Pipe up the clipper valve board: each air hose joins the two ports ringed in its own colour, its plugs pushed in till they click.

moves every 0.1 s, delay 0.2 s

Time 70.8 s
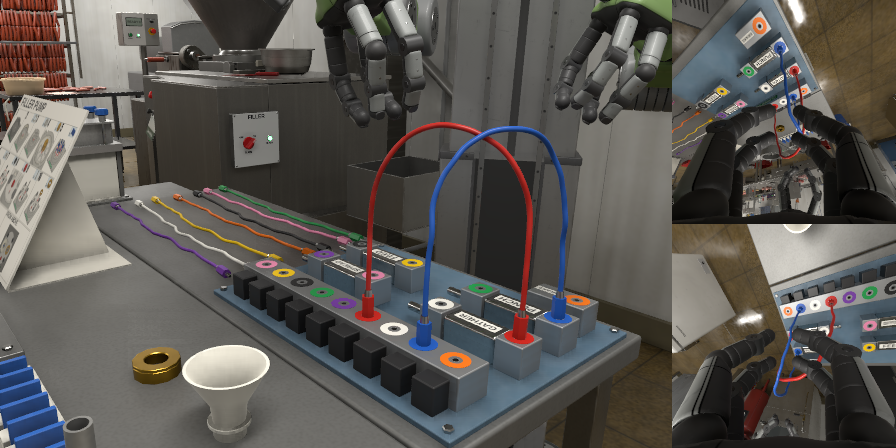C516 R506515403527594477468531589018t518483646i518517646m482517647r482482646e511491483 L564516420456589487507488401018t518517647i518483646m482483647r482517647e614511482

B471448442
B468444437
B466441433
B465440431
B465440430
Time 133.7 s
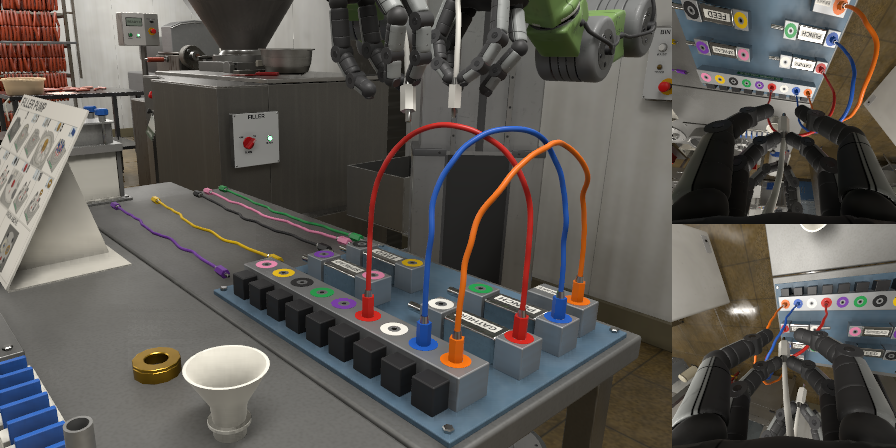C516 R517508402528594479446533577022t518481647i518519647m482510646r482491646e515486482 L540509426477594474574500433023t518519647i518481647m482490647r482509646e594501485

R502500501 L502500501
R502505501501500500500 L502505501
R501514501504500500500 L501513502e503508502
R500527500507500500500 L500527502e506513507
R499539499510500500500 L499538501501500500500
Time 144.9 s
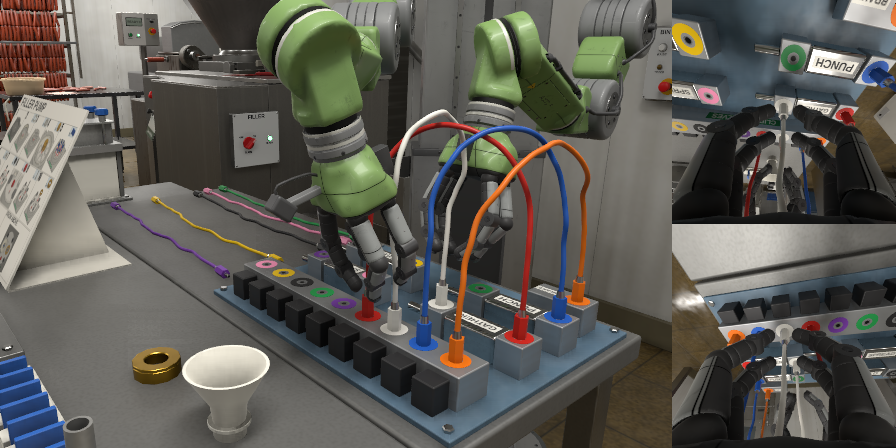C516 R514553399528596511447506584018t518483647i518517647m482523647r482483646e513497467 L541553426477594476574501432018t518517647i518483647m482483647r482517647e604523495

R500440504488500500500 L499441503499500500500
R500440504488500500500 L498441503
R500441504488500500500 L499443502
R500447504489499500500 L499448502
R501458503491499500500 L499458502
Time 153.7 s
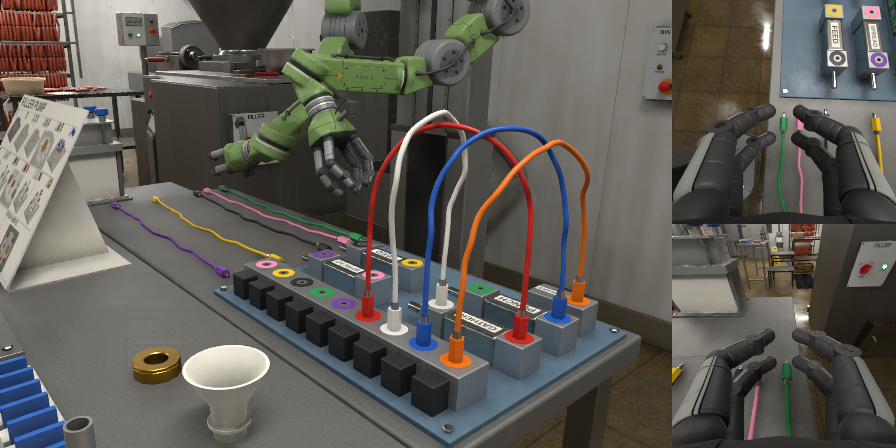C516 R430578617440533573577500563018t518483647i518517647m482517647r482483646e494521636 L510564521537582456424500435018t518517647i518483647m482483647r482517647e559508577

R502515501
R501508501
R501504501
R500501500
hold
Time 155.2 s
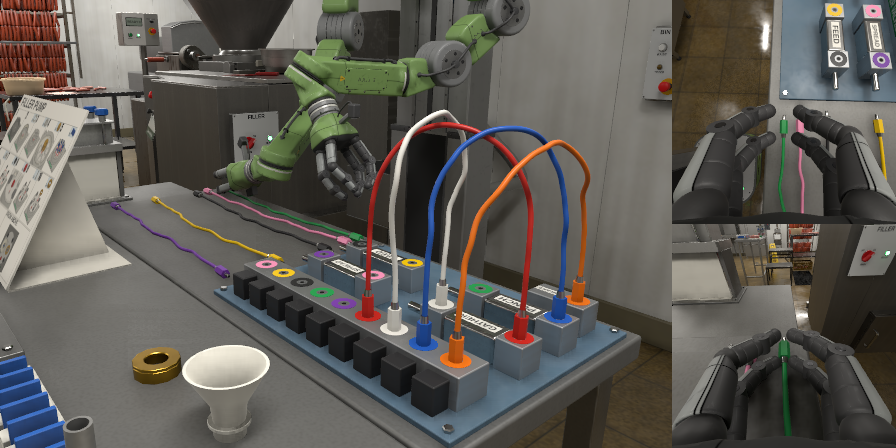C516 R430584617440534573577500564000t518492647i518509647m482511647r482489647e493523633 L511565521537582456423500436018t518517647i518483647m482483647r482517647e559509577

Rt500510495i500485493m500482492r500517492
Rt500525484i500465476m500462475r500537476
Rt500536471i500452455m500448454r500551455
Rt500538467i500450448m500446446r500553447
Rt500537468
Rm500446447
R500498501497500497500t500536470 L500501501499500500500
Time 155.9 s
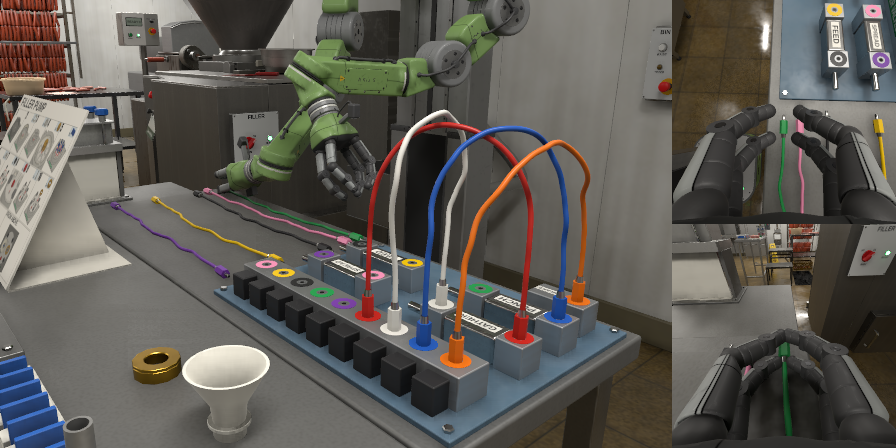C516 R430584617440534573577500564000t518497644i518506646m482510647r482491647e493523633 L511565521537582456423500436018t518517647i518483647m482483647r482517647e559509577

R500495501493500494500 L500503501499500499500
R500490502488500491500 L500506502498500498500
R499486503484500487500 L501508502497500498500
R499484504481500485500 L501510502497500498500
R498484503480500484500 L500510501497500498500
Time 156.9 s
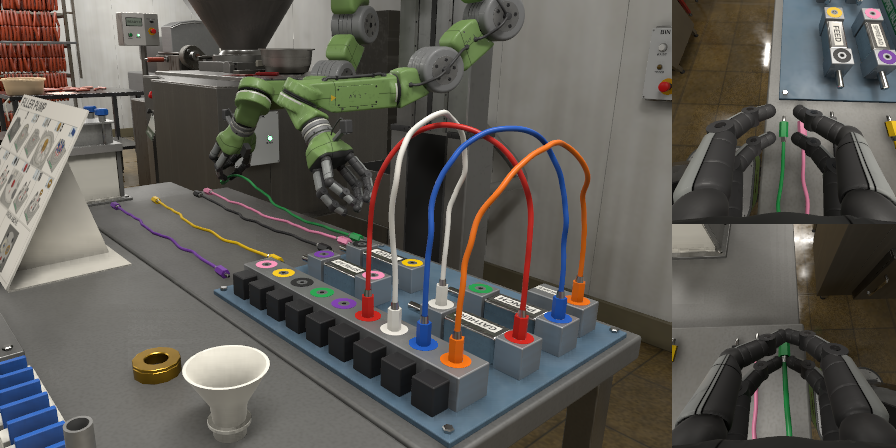C516 R430576618462581545577500564000t518498644i518506646m482510647r482491647e499520651 L510573521547570446424500435018t518517647i518483647m482483647r482517647e553512577

R500500501499500500500 L497517505481500484500
L497516504484501487500
R501499501500500500500 L498514504488501490500
L500511503493500495500
L501509501
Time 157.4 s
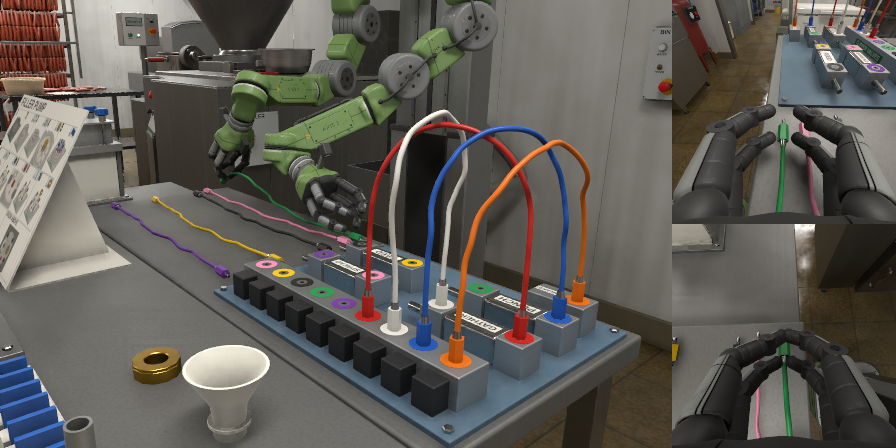C516 R429575618463582544577500563000t518498644i518506646m482510647r482491647e499520651 L509581523561535428424501436018t518517647i518483647m482483647r482517647e535515576

L502507500
L502504500
L502502500500500500500
R501500500 L501501500r500500499
hold
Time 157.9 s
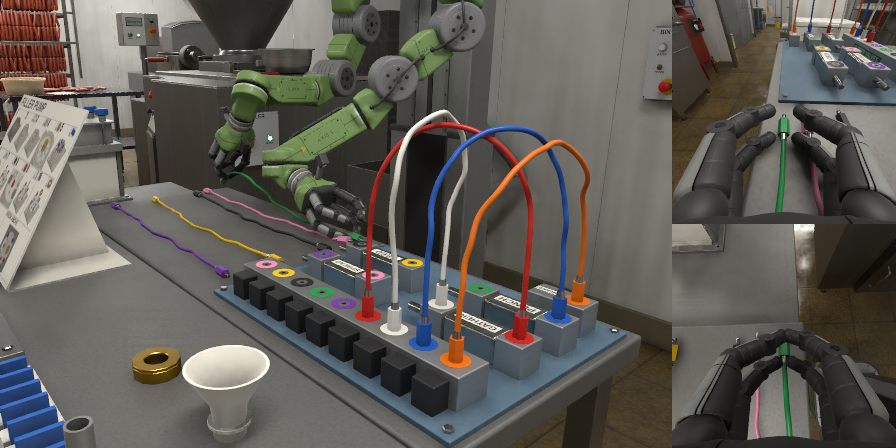C516 R430575618463582544577500563000t518498644i518506646m482510647r482491647e499520651 L509584523561534428424500435018t518517647i518483647m482483647r482517647e532516576

hold
Lt500497500i500503500m500503500r500497500
Lt500495500i500505500m500505500r500496501
Lt500495500i500505500m500505500
Lt500495500i500505500m500506500r500495500
Lt500495500i500505500m500506500r500493499
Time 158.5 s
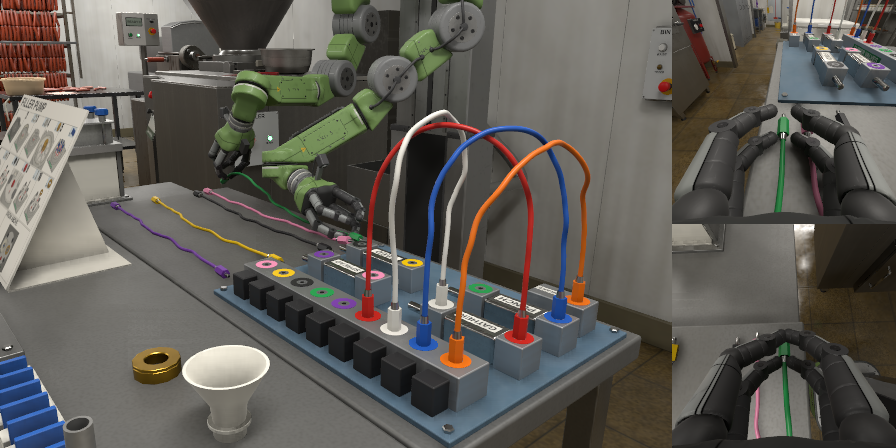C516 R430576618463582544577500563000t518498644i518506646m482510647r482491647e499520651 L509584523561534428424499435009t518512647i518487647m482487647r482516648e532516576

Lt500495500i500505500m500506500r500493499
Lt500495500i500505500m500506500r500493499
Lt500495500i500505500m500501499r500498499
Lt500495500i500506500
Lt500494500i500506500
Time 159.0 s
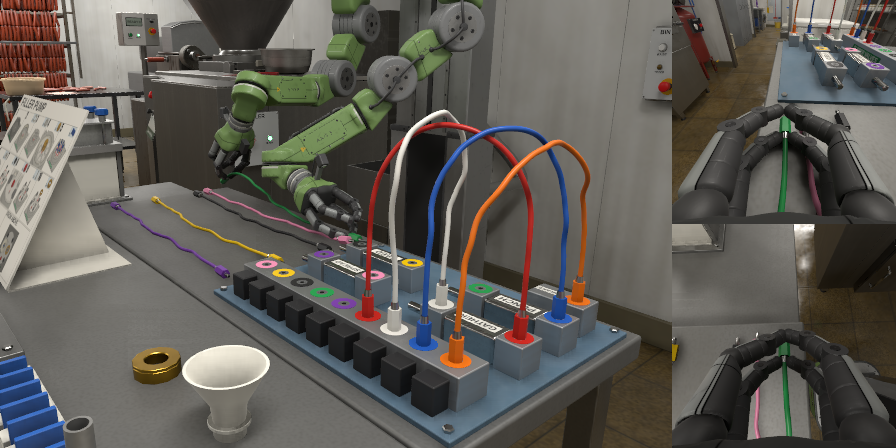C516 R430576618463582544577500563000t518498644i518506646m482510647r482491647e499520651 L508584523561534428424499435000t518506647i518492647m482491647r482513648e532516576

Lt500496499i500506499m500502499r500497499
Lt500487493i500519490m500518492r500481492
Lt500472482i500539472m500538476r500461476
Lt500461468i500552449m500551454r500447455
Lt500459464i500554442m500552447r500445448
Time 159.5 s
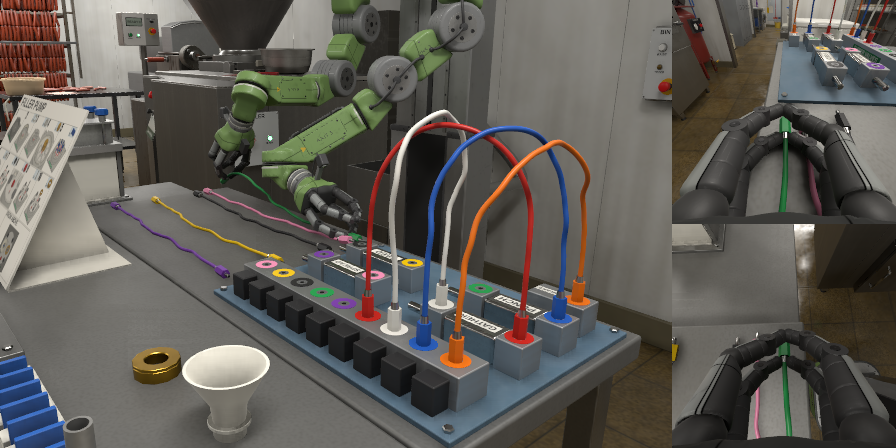C516 R430576618463582544577500563000t518498644i518506646m482510647r482491647e499520651 L509584523561534428424499435000t518502646i518494648m482493646r482512647e532516576

Lm500552447
Lt500461466i500554443
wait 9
R502498499 L502498501503500501500
R502497499499500499500 L502495501506500504500
R503494498497500498500 L501489502511500508500
R505492497496500497500 L499484502515500512500
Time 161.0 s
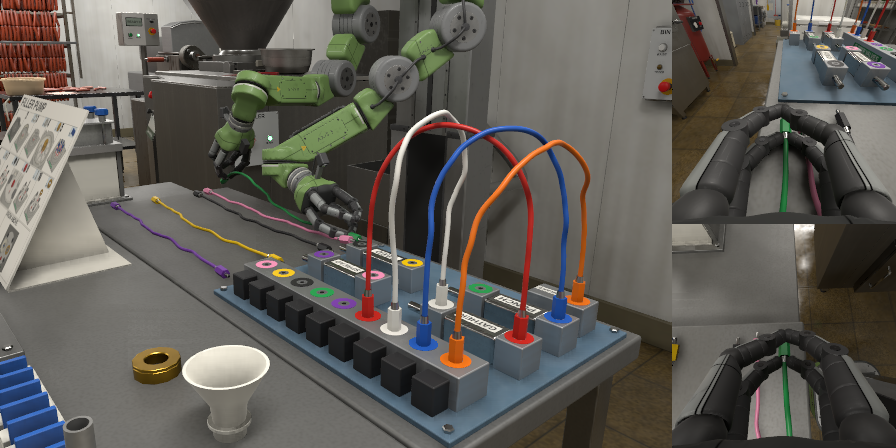C516 R430575617464583544577500563000t518498644i518506646m482510647r482491647e499520651 L509583523559540430424500435000t518501645i518493648m482493646r482512647e535516576

R506490495496499497500 L498479503518500515500
R505490495496499496500 L498477504520500517500
R505489494495500496500 L498477504521501517500
R505489494495500496500 L498477503521500517500
R504485491494498496500 L496475503519499517500
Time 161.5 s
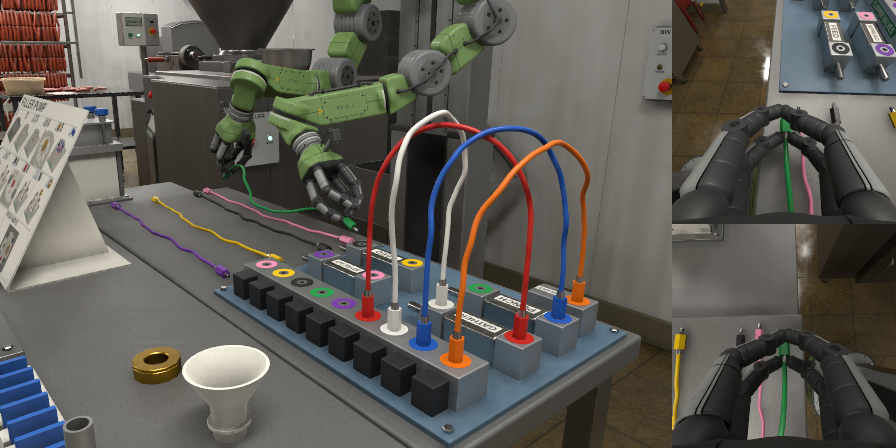C516 R432570614469588536577500564000t518498644i518506646m482510647r482491647e499518652 L507573525542576450423500436000t518501645i518493648m482493646r482512647e553512577

R502480487493496496500 L494472503517498518500
R499472480490494495500 L492468503514497517500
R498466475488492494500 L491463503511496517500
R496461470487490494500 L490460503509495517500
R495458468486489495500 L489459503508494517500
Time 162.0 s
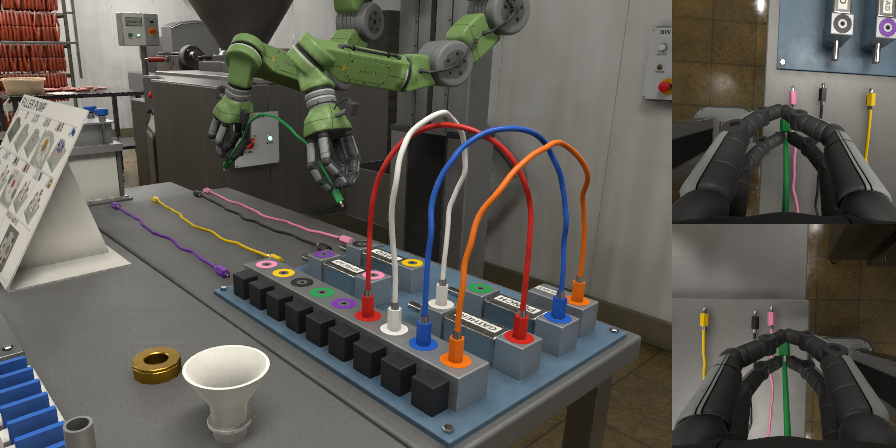C516 R433559606475594521571504570000t518498644i518506646m482510647r482491647e498514650 L503559527518595473426494433000t518501645i518493648m482493646r482512647e561507578

R494457466485489495500 L488459502508494516500
R494457466485489494500 L487459502508494516500
R494458466485489494500 L487458503508494516500e496498495
R494458466485489494500 L488459503508493517500
R495457466485489495500 L488459503509493517500
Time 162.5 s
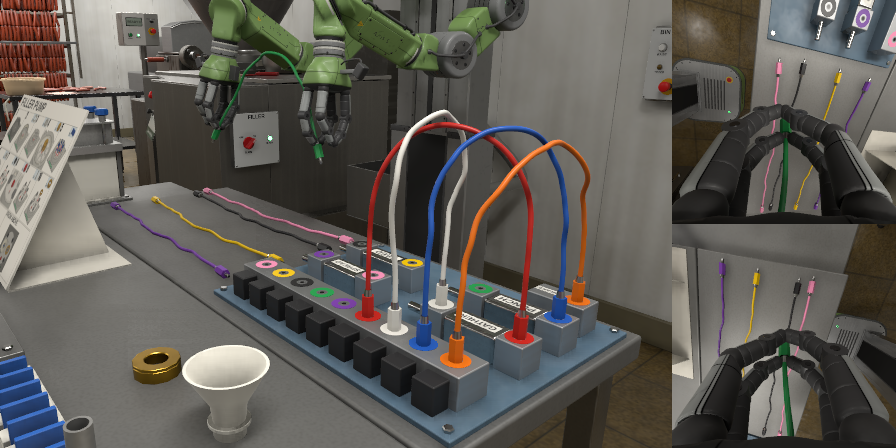C516 R430536585485598489556518581000t518498644i518506646m482510647r482491647e489507642 L494536529487598488439483423000t518501645i518493648m482493646r482512647e561504577

R495457466485489495500 L487459503509494517500
R495458466485488494500 L487459504508494517500
R494458466486488494500 L487460504508494516500
R495461468487490495500 L488463503507494515500
R496466472488492496500 L489468503507495513500
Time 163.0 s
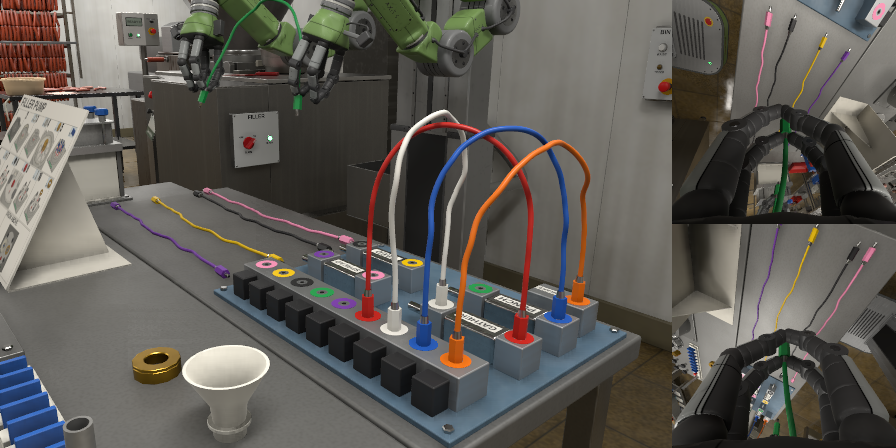C516 R427514566500593463541534585000t518498644i518506646m482510647r482491647e477498633 L486514531459591499454479414000t518501645i518493648m482493646r482512647e558503573

R497476480490494497500 L493477503505497510500
R499484488494496498500 L496485502503498506500
R500492495497498499500 L499493502501499503500
hold
R501500502
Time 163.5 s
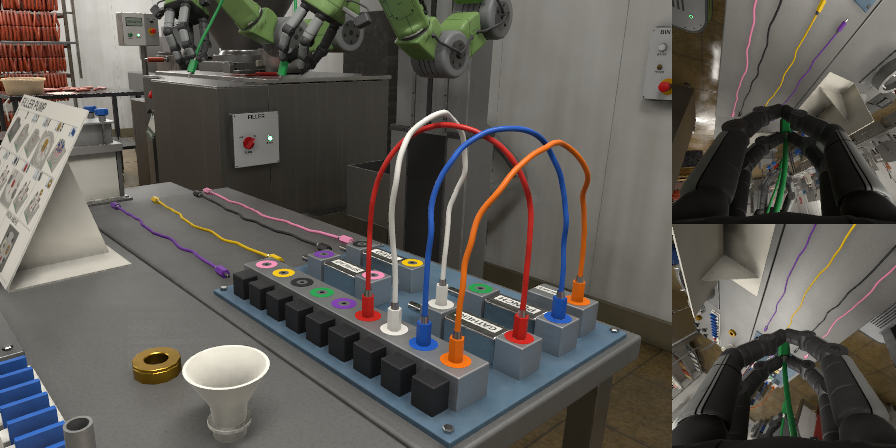C516 R426504557507588453536542583000t518498644i518506646m482510647r482491647e469494628 L483506531448585502461478411000t518501645i518493648m482493646r482512647e556504570

hold
hold
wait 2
L501499501t500478484i500541467
Lt500512500i500505494
Lt500518501i500489499
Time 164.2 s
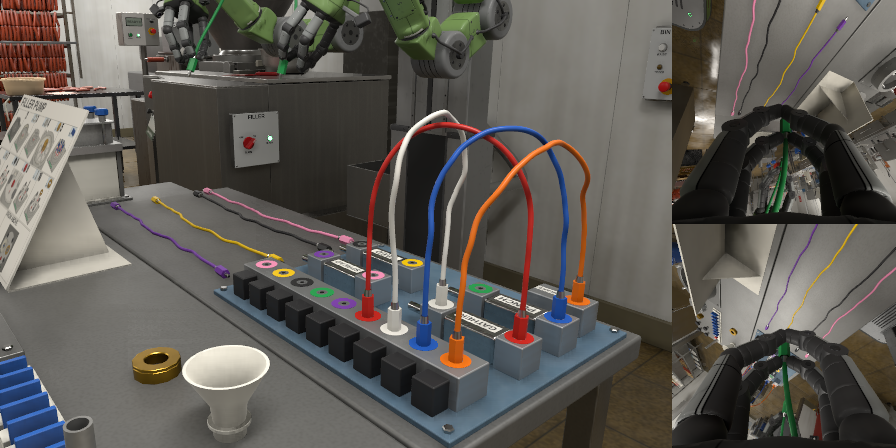C516 R426504557507588453536542583000t518498644i518506646m482510647r482491647e469494628 L483506531448585502461478411000t518502646i518494648m482493646r482512647e556504570

hold
Li500485502
hold
hold
hold
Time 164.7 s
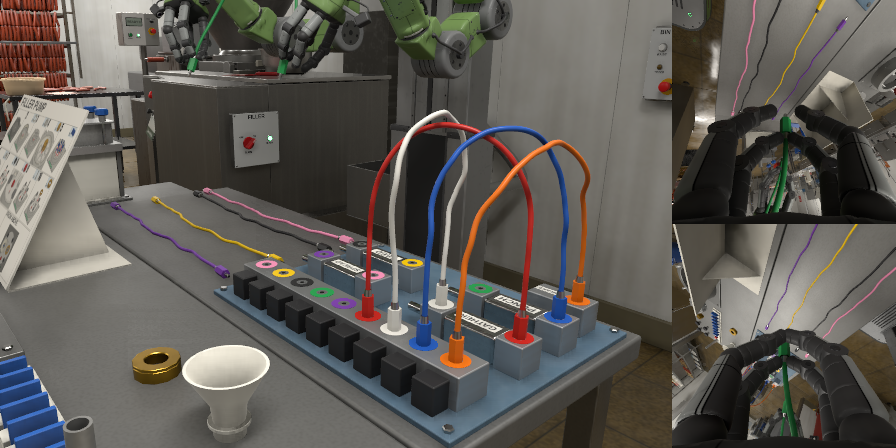C516 R426504558507588453536542583000t518498644i518506646m482510647r482491647e469494628 L483506531448585502461478411022t518520647i518482646m482493646r482512647e556504570

hold
Rt500504496i500477485
Rt500483503i500513501
Rt500484502i500514501
hold
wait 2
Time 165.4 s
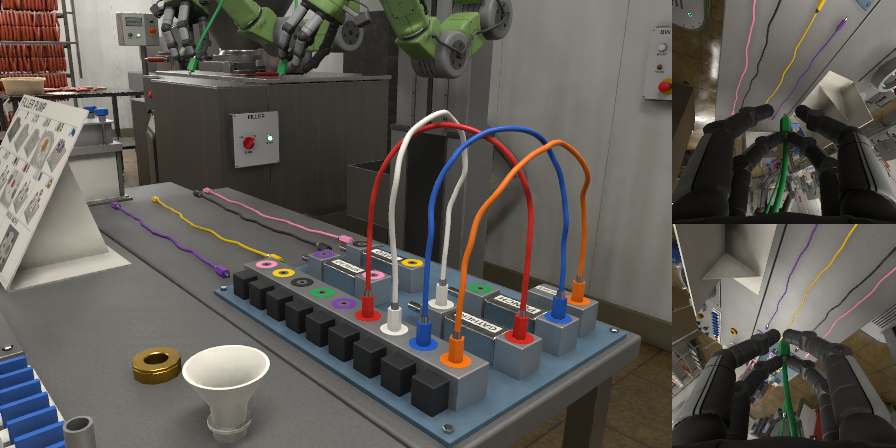C516 R426504558507588453536542583015t518483646i518514646m482510647r482491647e469494628 L483506531448585502461478411023t518520647i518480646m482493646r482512647e556504570

hold
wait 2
B502502503
B507507511
B516516522
B524525534
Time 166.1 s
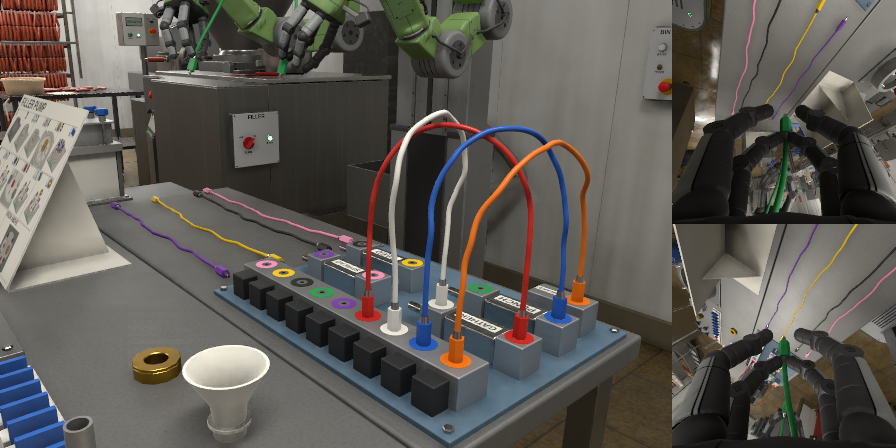C516 R427504556508588452535542583023t518481647i518519647m482510647r482491647e469494625 L484505530448585501462478410023t518520647i518480646m482493646r482512647e557504569

B531533545
B537540554
B542546561
B545549566
B545550568
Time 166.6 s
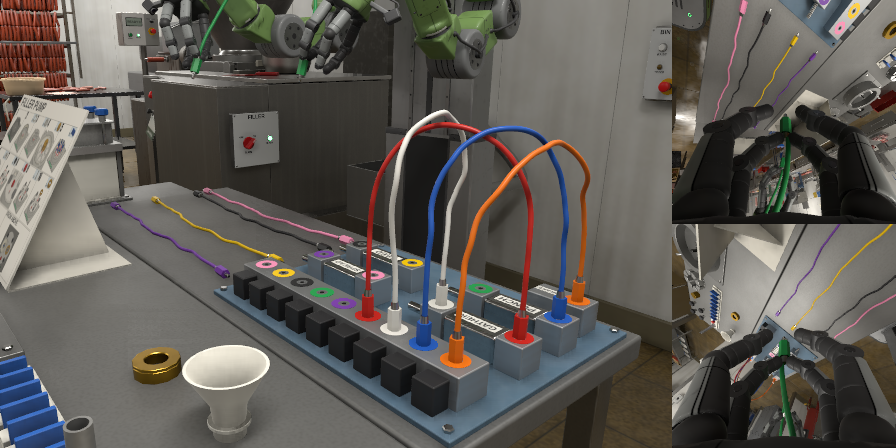C516 R441505511516588455521542588023t518481647i518519647m482510647r482491647e471494587 L501506495448585493477478405023t518520647i518480646m482493646r482512647e567504547

B545550568
B543549566
B541546562
B537540554
B532534546
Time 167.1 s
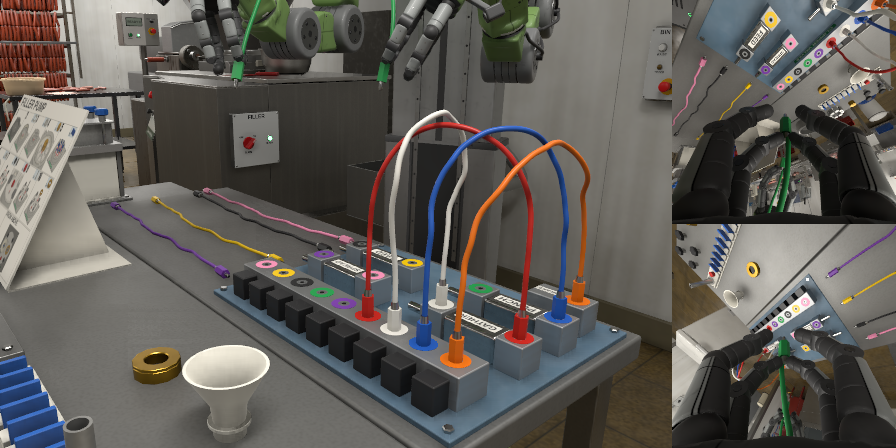C516 R474504454526588460499542591023t518481647i518519647m482510647r482491647e485494536 L537506453451585481501478402023t518520647i518480646m482493646r482512647e588504519

B524526536
B516517525
B508508512
hold
hold
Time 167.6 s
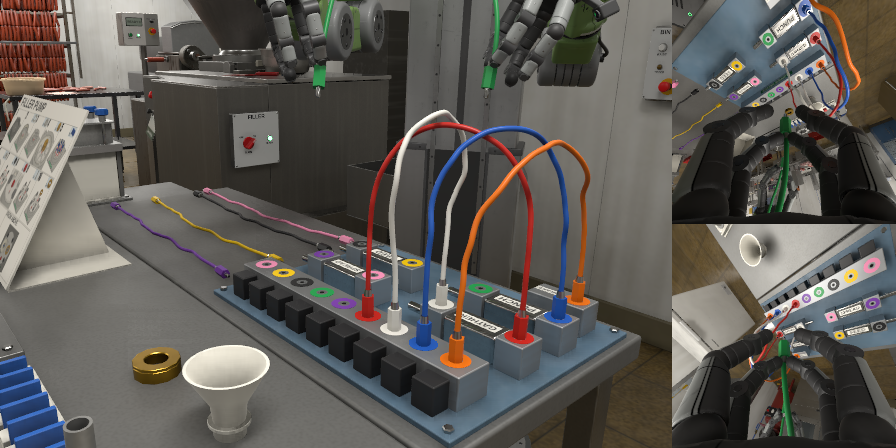C516 R495505429530588464488541590023t518481647i518519647m482510647r482491647e496494513 L558506436453585476512479403023t518520647i518480646m482493646r482512647e600504508

hold
hold
hold
hold
hold
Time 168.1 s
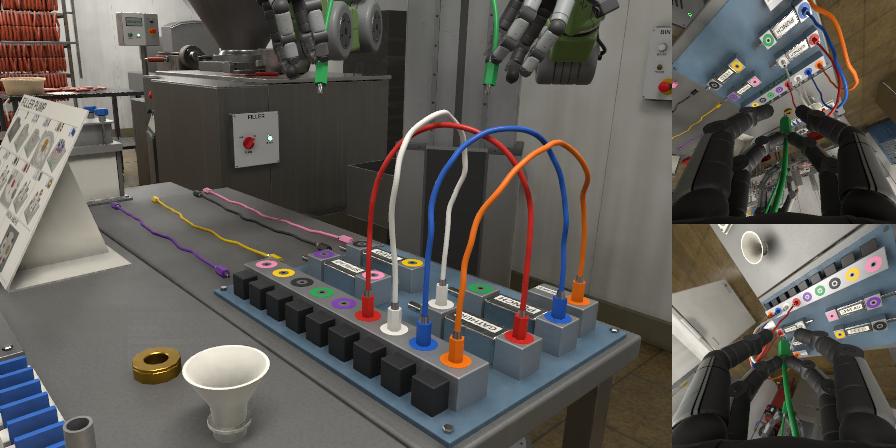C516 R494504430530588463489542590023t518481647i518519647m482510647r482491647e496494513 L556505437454585475512478403023t518520647i518480646m482493646r482512647e600504508

hold
hold
hold
hold
hold
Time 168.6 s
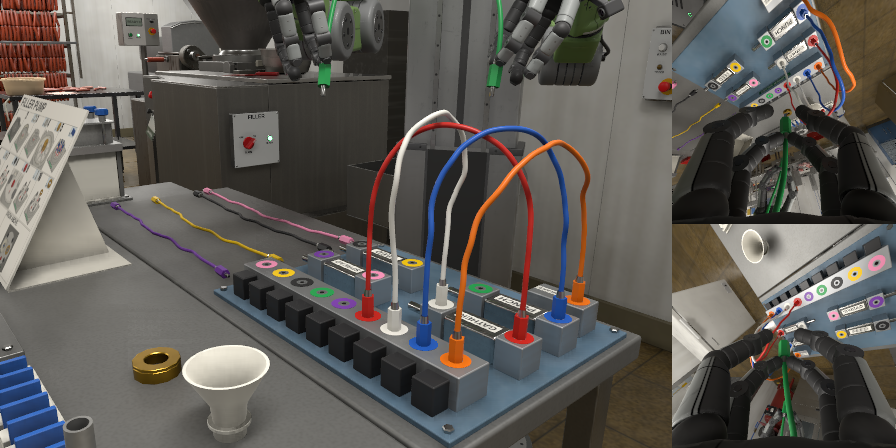C516 R495504430530588463489542590023t518481647i518519647m482510647r482491647e496494513 L557505437454585475512478403023t518520647i518480646m482493646r482512647e600504508

hold
R501506500502500500500 L501506500501500500500
R500515500504500500500 L501515501502500499500
R499530499507500499500 L500529500504500497500
R499542498510501498500 L499541499505501496500
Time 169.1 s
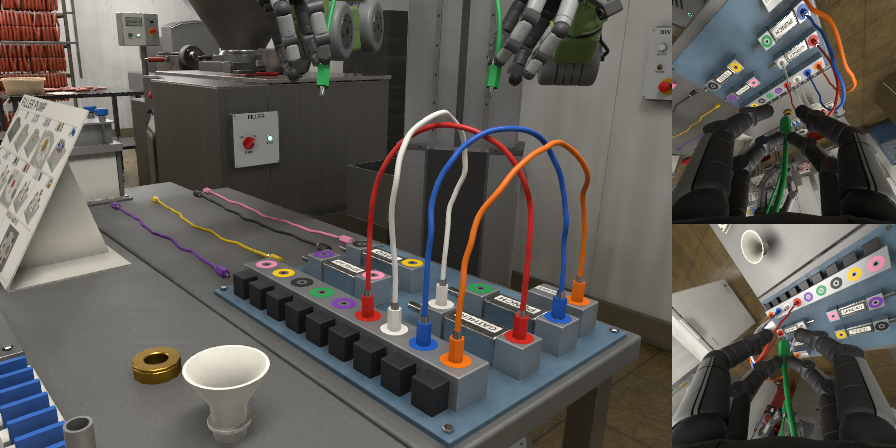C516 R495508430530589466489539591023t518481647i518519647m482510647r482491647e496494512 L557509436454586476512480403023t518520647i518480646m482493646r482512647e600505508

R499553497513501498500 L499552498506501495500
R499558496514501498500 L500557497507501495500
R498560496515501499500 L500559497507501495500
R498559497515501499500 L500558497507500495500
R499556498513501499500 L500555499506500495500
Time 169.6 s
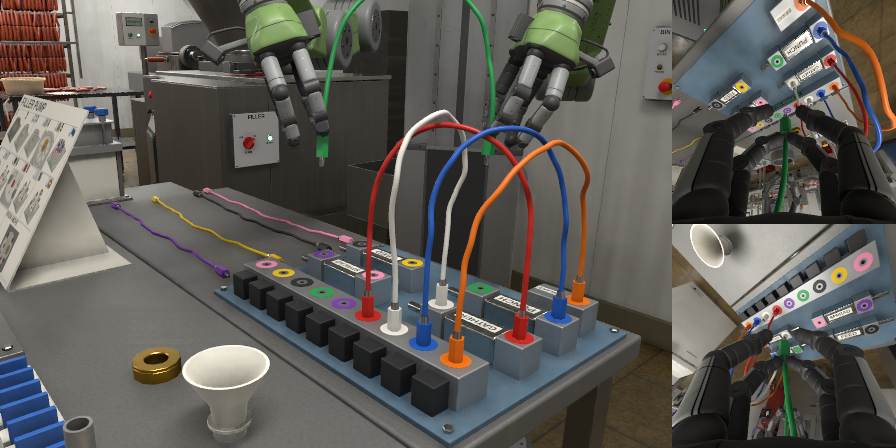C516 R494535428533593487491517598023t518481647i518519647m482510647r482491647e495499507 L557535435461591488509490401023t518520647i518480646m482493646r482512647e600513509

R499552498510501499500 L500551499505500496500
R499544499506501499500 L500543500503500497500
R500535500503500500500 L501535500
R500523501 L501523502500500500500
R501513502 L501513502
